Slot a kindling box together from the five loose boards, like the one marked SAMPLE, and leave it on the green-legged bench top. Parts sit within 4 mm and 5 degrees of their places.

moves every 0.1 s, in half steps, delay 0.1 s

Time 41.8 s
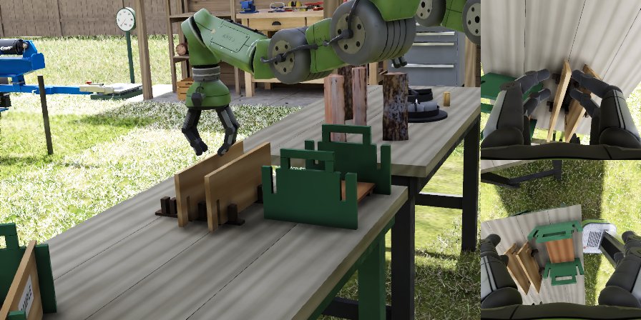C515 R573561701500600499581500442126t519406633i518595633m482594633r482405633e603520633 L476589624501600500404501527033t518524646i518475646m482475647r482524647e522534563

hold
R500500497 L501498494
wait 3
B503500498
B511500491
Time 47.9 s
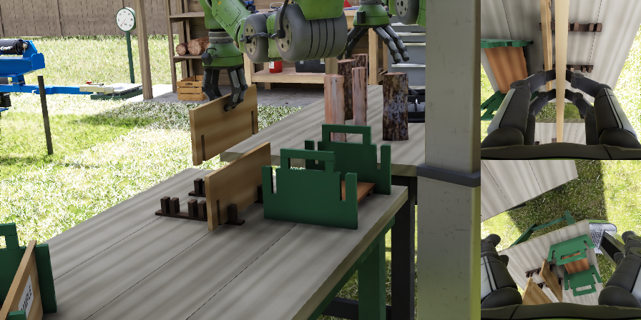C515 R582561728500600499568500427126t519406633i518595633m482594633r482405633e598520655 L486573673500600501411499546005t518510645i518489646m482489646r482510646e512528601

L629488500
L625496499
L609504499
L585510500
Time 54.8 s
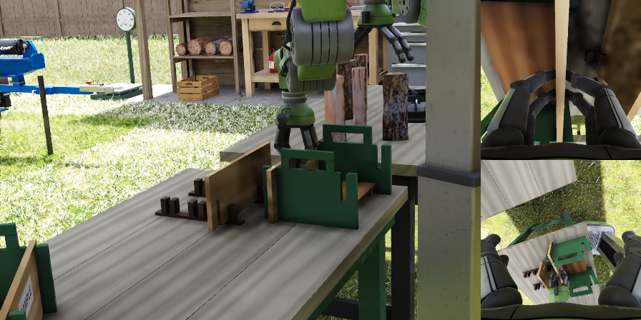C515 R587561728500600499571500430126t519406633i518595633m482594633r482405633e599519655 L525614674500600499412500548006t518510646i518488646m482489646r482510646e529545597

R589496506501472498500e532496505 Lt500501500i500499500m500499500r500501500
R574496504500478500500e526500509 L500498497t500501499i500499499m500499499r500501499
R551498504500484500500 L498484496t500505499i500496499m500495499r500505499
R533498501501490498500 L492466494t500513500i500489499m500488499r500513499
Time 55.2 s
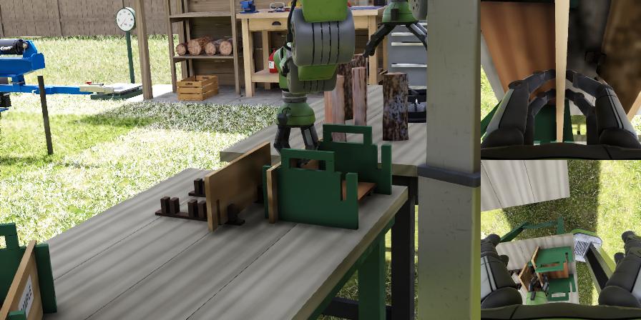C515 R604561730500600499583500444126t519406633i518595633m482594633r482405633e606518655 L525613674500600499412500548011t518513646i518486646m482486647r482513647e529545597

R517496498501494498500 L469448487t500511501i500490500m500490500r500511500
L439440476t500506501i500493501
L415448468500498497500m500498501
L400462464
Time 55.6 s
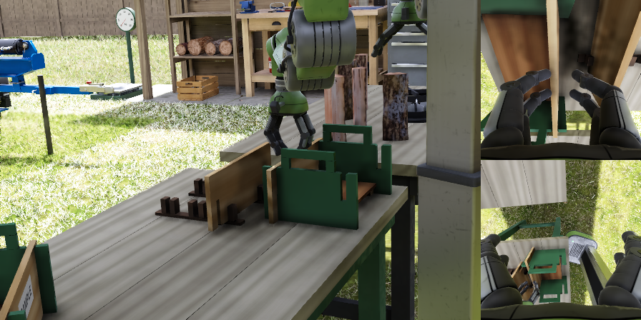C515 R609561731500600500586500449126t519406633i518595633m482594633r482405633e607518656 L519604672500600500412500548032t518524646i518476646m482476646r482524646e526543595

L396470466500498500500
L403474469
L419486472
L438498478
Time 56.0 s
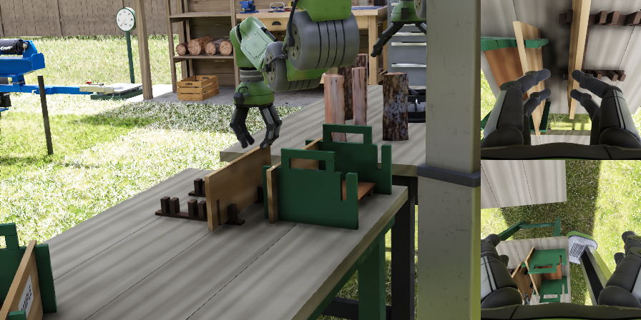C515 R609561731500600500586500449126t519406633i518595633m482594633r482405633e607518656 L498597666501600500412501547032t518524646i518475647m482476647r482525646e519542591

L463512485
L485518493
L498514496
hold
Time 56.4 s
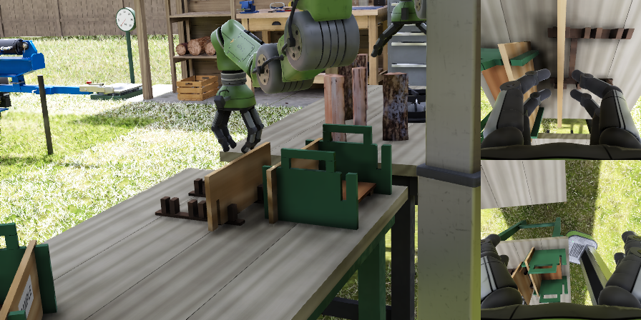C515 R609561731500600500586500449126t519406633i518595633m482594633r482405633e607518656 L490599663501600500412501547032t518524646i518475647m482476647r482525646e516543590

hold
hold
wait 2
L500500497500498500500
hold
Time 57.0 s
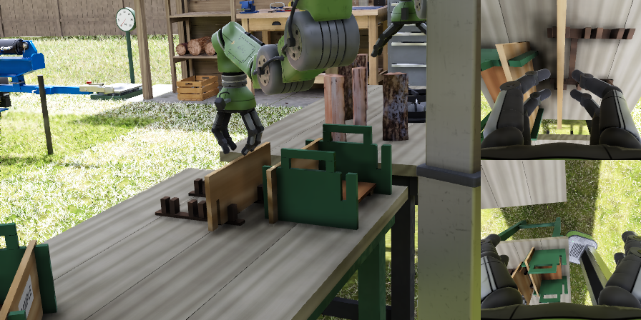C515 R609561731500600500586500449126t519406633i518595633m482594633r482405633e607518656 L490600663500600500412500547032t518524646i518475647m482476647r482525646e516543590

L500500497
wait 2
L500514497t500498500i500503500m500503500r500498500
L500532497t500496500i500505500m500505500r500496500
L501544496t500496500i500505500m500505500
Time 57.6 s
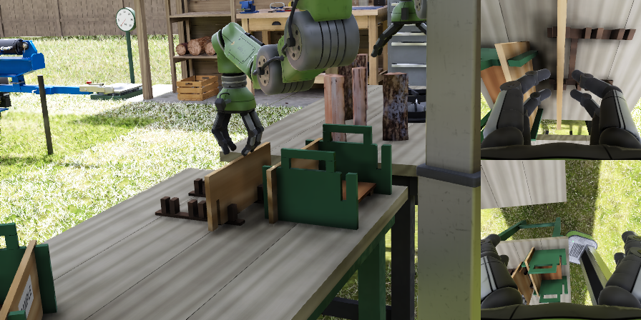C515 R609561731500600500586500449126t519406633i518595633m482594633r482405633e607518656 L490601663500600500411501546032t518524646i518476647m482476647r482524646e516544590

L500542497t500496500i500505500m500505500r500496500
L501536496t500496500i500505500m500505500r500496500
L503524497t500496500i500505500m500505500
L500512497t500496500i500505500m500505500r500496500
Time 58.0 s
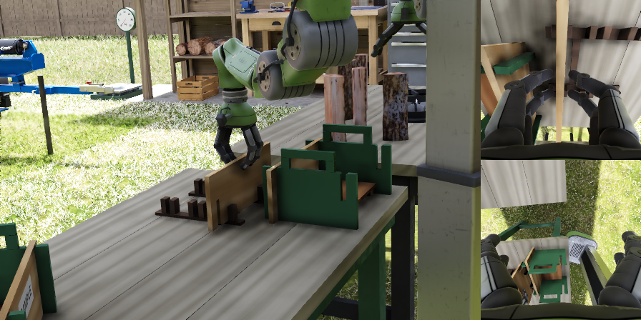C515 R609561731500600500586500449126t519406633i518595633m482594633r482405633e607518656 L490610663501600499411501546020t518518646i518482647m482482647r482520646e516546590

Lt500496501i500505500m500505500r500496501
L500498497t500496501i500505500m500505500
Lt500495500i500505500m500506500r500496500
Lt500499500i500503500m500501500r500494500
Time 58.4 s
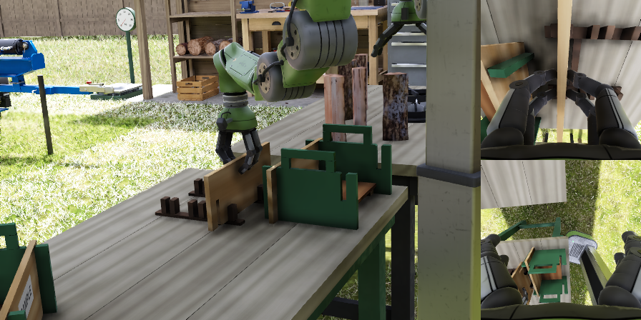C515 R609561731500600500586500449126t519406633i518595633m482594633r482405633e607518656 L490612663500600500411501546010t518514647i518487647m482487647r482516647e516547590

Li500500499
Lt500492497i500510496m500511496r500492497
Lt500480490i500527486m500528485r500476487
L500494497t500470483i500541473m500542472r500463475
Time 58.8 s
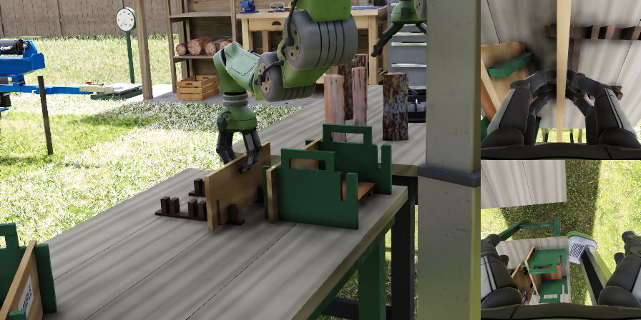C515 R609561731500600500586500449126t519406633i518595633m482594633r482405633e607518656 L490611663500600500411501546008t518512647i518489647m482489647r482512647e516547590

L500474497t500468479i500543468m500544467r500459470
L501446498t500468480i500542469m500543468r500460471
L505418497t500469480
L512396495
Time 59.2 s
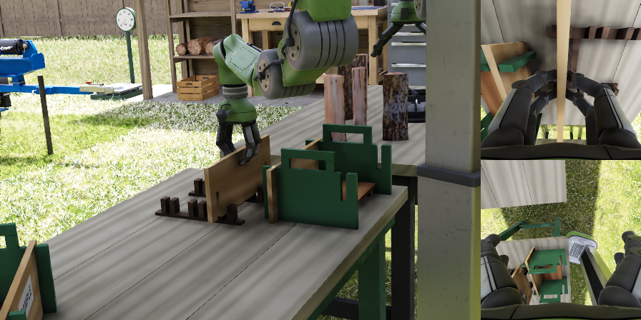C515 R609561731500600500586500449126t519406633i518595633m482594633r482405633e607518656 L490605663500600500411501546005t518511646i518490646m482490647r482511646e516546590

L522384495
L534382494
L552390491
L566398489500502500500
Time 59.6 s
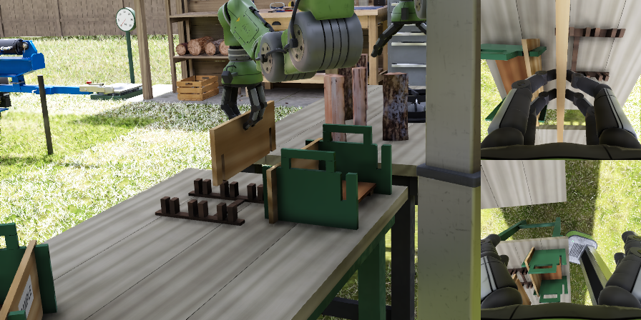C515 R609561731500600500586500449126t519406633i518595633m482594633r482405633e607518656 L496582662500600500411500546005t518511646i518490646m482490647r482511646e518537590

L583412488
L596426484
L606444481
L613458482
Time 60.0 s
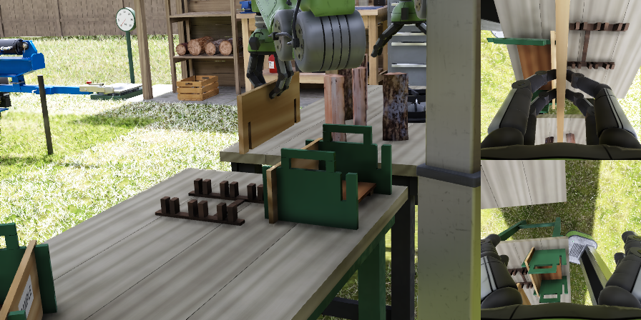C515 R609561731500600500586500449126t519406633i518595633m482594633r482405633e607518656 L513565660499600501412499547005t518511646i518490646m482490647r482511646e524527587

Re500498503 L619472481e538488492
L620482480e538498495
L621492483e538500495
Re499498502 L619500481e538500498
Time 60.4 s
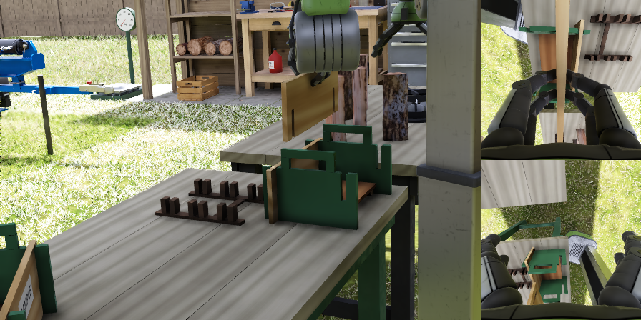C515 R609561731500600500586500449126t519406633i518595633m482594633r482405633e607517656 L541560656499600501412499547005t518511646i518490646m482490647r482511646e534524583

L613516482500502500500
L599534483
L570552488
L538558492
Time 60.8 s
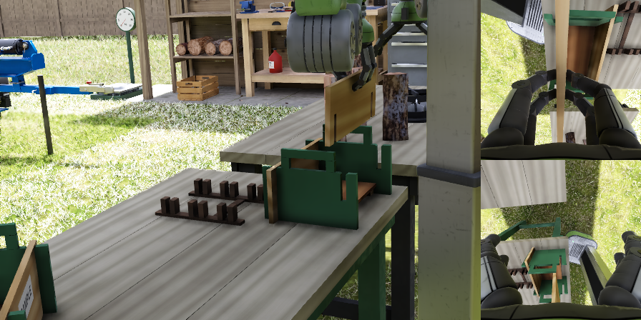C515 R609561731500600500586500449126t519406633i518595633m482594633r482405633e607517656 L560565654498600501412498547005t518511646i518490646m482490647r482511646e539526583

L512548495
L504532495
L501516496
hold
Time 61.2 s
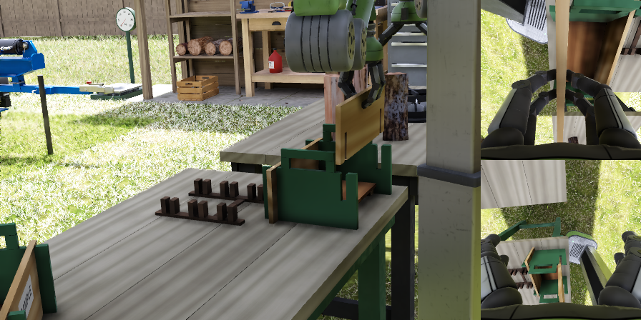C515 R609561731500600500586500449126t519406633i518595633m482594633r482405633e607517656 L563575653499600500412499547005t518511646i518490646m482490647r482511646e541533582

hold
hold
L498510499497500497500
L499522502495500496500
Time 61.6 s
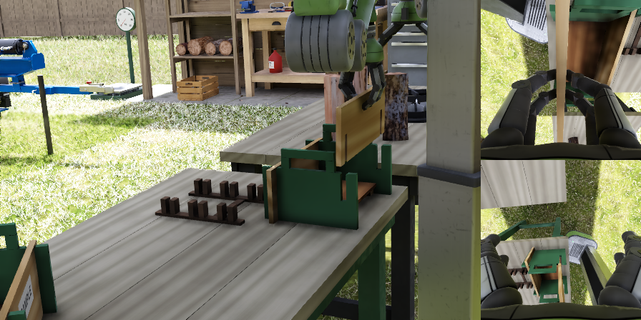C515 R609561731500600500586500449126t519406633i518595633m482594633r482405633e607517656 L563575653499600500412499547005t518511646i518490646m482490647r482511646e541534582

L499528502
L497528500
L500534497
L501542496t500470482
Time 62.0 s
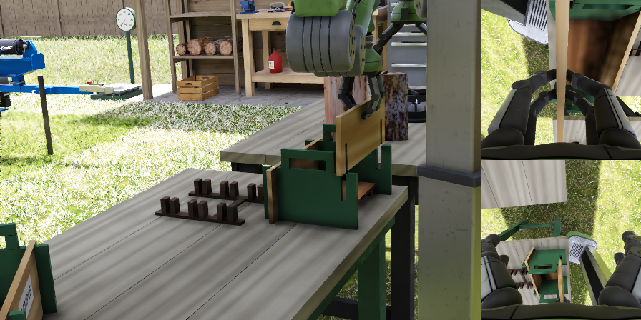C515 R609561731500600500586500449126t519406633i518595633m482594633r482405633e607517656 L563582654501600498412502547005t518511646i518490646m482490647r482511646e540536583

L501550496
L500554497
L500544497501502498500
L500528497
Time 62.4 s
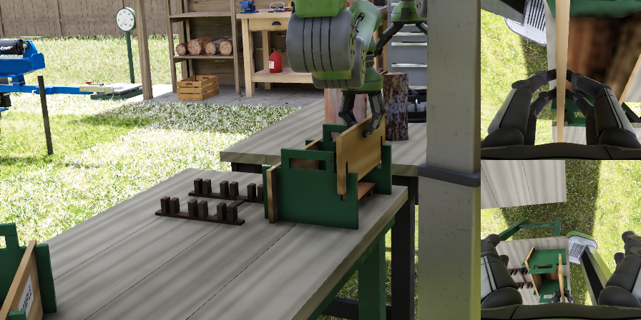C515 R609561731500600500586500449126t519406633i518595633m482594633r482405633e607517656 L563593654501600498412502548005t518511646i518490646m482490647r482511646e540541582

L500512497
L500502497
hold
hold
L498502499
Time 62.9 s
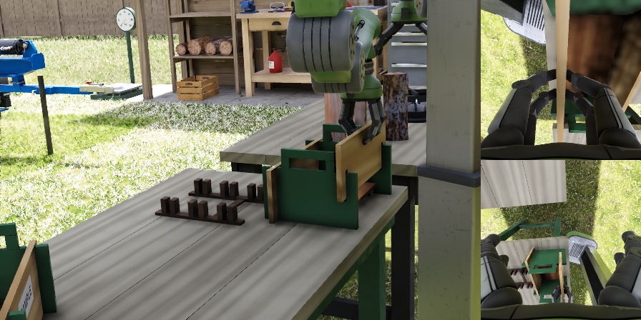C515 R609561731500600500586500449126t519406633i518595633m482594633r482405633e607517656 L563596654501600498412502548005t518511646i518490646m482490647r482511646e540544581

L500506500502498501500
L498510499
L500510497500500500500
L498512496498500499500
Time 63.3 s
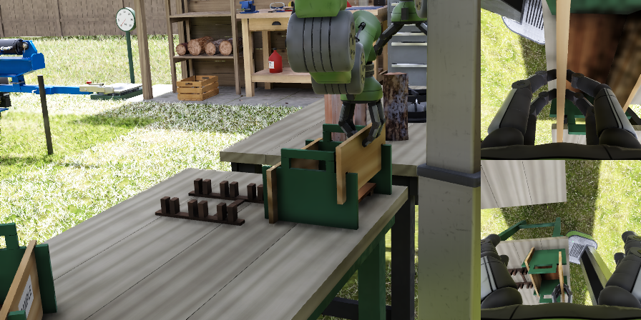C515 R609561731500600500586500449126t519406633i518595633m482594633r482405633e607517656 L563598654501600499412501548005t518511646i518490646m482490647r482511646e540544581

L497514497498500496500
L494514501498500496500
L493510502497500495500
L494514501498500496500
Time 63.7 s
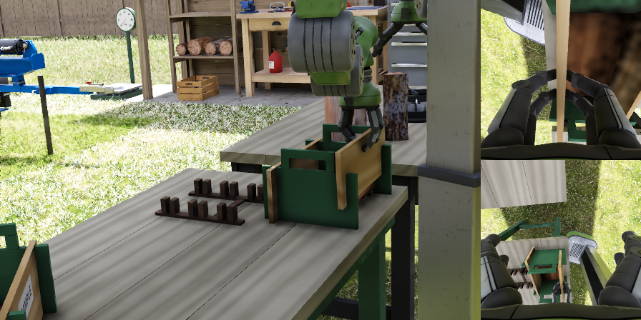C515 R609561731500600500586500449126t519406633i518595633m482594633r482405633e607517656 L562601654503600497412504548005t518511646i518490646m482490647r482511646e539545582

L497520500
L498522499
L498520496
L498520496
